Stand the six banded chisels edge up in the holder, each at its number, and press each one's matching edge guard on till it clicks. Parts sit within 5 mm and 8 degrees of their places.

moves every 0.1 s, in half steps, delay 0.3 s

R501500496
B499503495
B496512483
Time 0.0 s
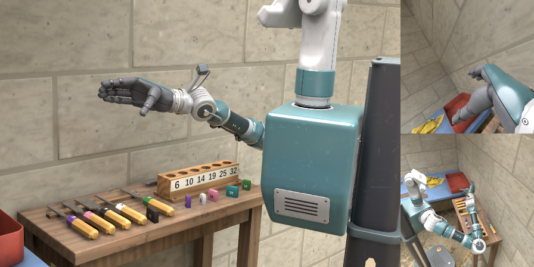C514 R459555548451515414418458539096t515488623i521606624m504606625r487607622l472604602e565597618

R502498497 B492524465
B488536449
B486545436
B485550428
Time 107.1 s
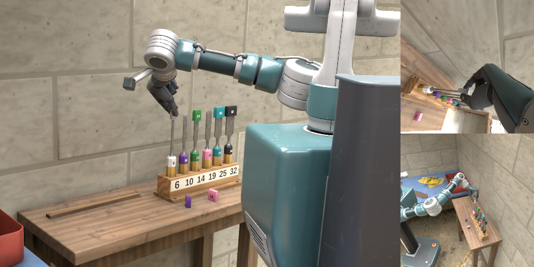C514 R486568582545583533446496584001t515535624i516558625m506545564r490542558l478541552e559540534

R500518497
hold
R500500497t503505499
R500486497
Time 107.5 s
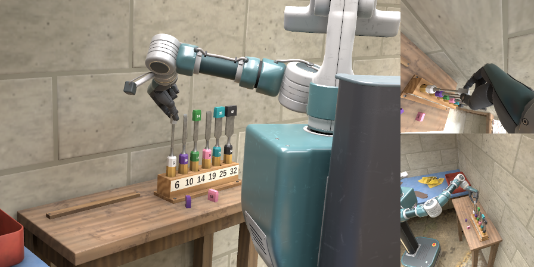C514 R486571582545583532446496584001t515535624i516558625m506545564r490542558l478541552e560542535

R500480497500494500500
R501482496500484500500
R502492497500478500500
R502496497500474500500e534494511
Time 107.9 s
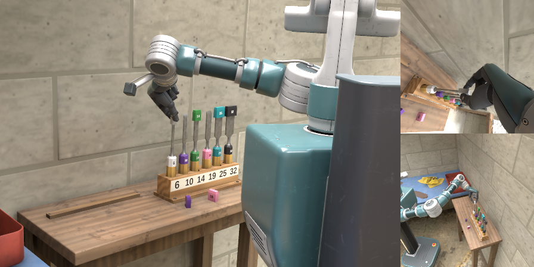C514 R486571582545583532446497584001t516535624i516558625m506545564r490542558l478541552e560542535

R501498498502480501500
hold
R500500497499496502500
hold
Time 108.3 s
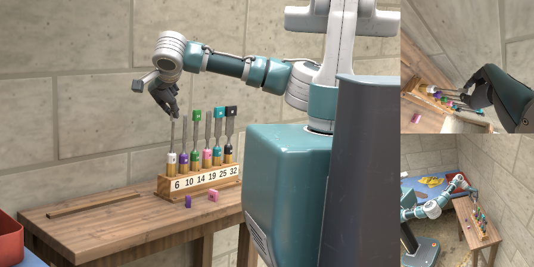C514 R486569582540583538435497576001t516535624i516558625m506545564r490542558l478541552e564541537

R500500497500500500500
Rt500504499i500496499
R500508497500494500500t500501500i500498500
R502516497500490500500t500499500i500501500
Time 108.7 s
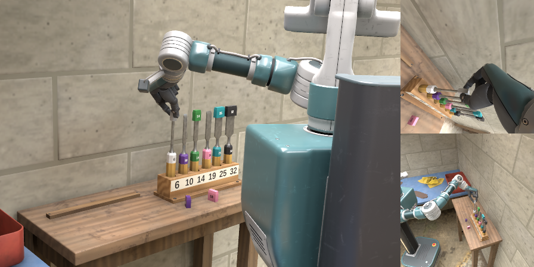C514 R486568582538584540431496573001t516535624i516558625m506545564r490542558l478541552e567541537

R502514497500492500500t500499500
R500506497500496500500t500498500i500502500
Rt501498500i500503500
R500500497t500494500i499506500m500500502r500500501l500500501
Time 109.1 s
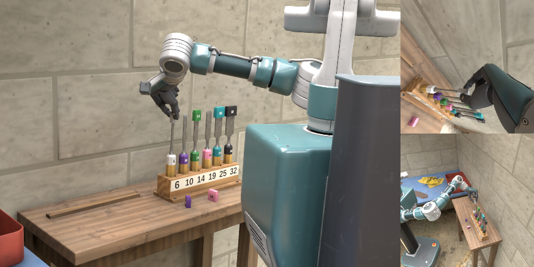C514 R486570582536584541429496570003t516534624i516559626m506545564r490542558l478541552e568542538

Rt499493500i499507500m500498504r500500503l500500503
Rm500498505r500499504l500500503
Rm500498504r500500504l501498505
R500496497i500501500m500499503r500501503l501498503
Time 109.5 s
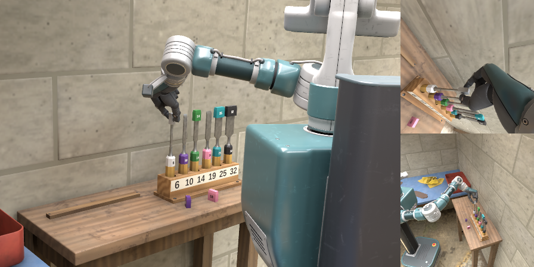C514 R486571582536584542428496569007t516531624i516563625m506544565r490542558l478541553e569542539

R498482499m500500502r500500502l501499503
R500466497500498500500m500500502r500500502
R505462484500490500500e517478498
R513468470500478500500m500501502r500499501
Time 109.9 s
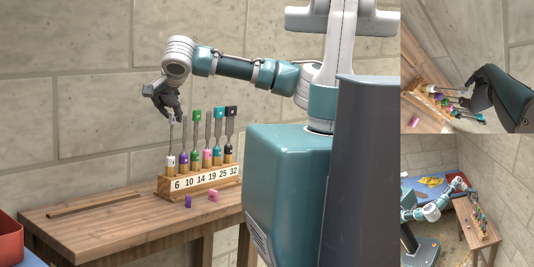C514 R486571582536584542428496569014t515526624i515568626m506542570r490542563l478539558e569542539

R521480453500464500500r500499501
R527498445500452500500
R531538450501444498500m500501501
R532578462504442495500m500501501
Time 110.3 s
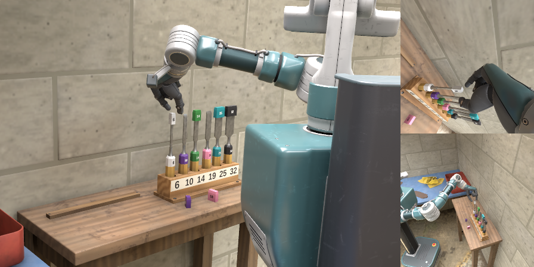C514 R487565579533584544423496564014t515526624i515568626m507542572r490541565l479539559e572539538

R531612473508442493500e588574520
R529628479512444494500e586582513
R528634481514446495500e584588507
R525632481517448498500e574586499
